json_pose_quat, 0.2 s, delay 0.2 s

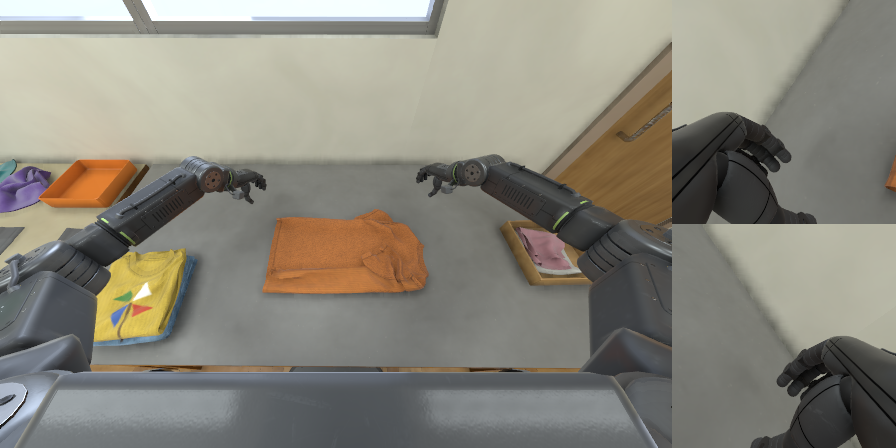R 645 -289 882, 13 6 -99, 90 42 14, 47, tips 13 9 105, 18 69 105, 3 69 105, -11 69 102, -23 72 92. L 615 251 882, 8 -4 -100, -90 43 -8, 47, tips 12 -10 105, 18 -69 105, 3 -70 105, -11 -70 102, -23 -71 92. Base. Head 0 54. Camera 126 0 1405, 58 0 -82, 0 -100 0
{"right": {"position": [0.645, -0.289, 0.882], "rotation": [0.038, 0.537, 0.841, 0.060], "gripper": 0.047, "thumb": [0.013, 0.009, 0.105], "index": [0.018, 0.069, 0.105], "middle": [0.003, 0.069, 0.105], "ring": [-0.011, 0.069, 0.102], "little": [-0.023, 0.072, 0.092]}, "left": {"position": [0.615, 0.251, 0.882], "rotation": [0.022, -0.535, 0.844, -0.036], "gripper": 0.047, "thumb": [0.012, -0.010, 0.105], "index": [0.018, -0.069, 0.105], "middle": [0.003, -0.070, 0.105], "ring": [-0.011, -0.070, 0.102], "little": [-0.023, -0.071, 0.092]}, "base": [0.000, 0.000, 0.000], "head": [0.001, 0.951]}

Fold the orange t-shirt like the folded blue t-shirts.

{"right": {"position": [0.642, -0.271, 0.881], "rotation": [0.033, 0.552, 0.831, 0.053], "gripper": 0.048, "thumb": [0.013, 0.010, 0.105], "ring": [-0.011, 0.070, 0.102]}, "left": {"position": [0.610, 0.240, 0.880], "rotation": [0.019, -0.548, 0.836, -0.031], "gripper": 0.046, "thumb": [0.012, -0.011, 0.105], "index": [0.018, -0.068, 0.105], "middle": [0.003, -0.069, 0.105]}}
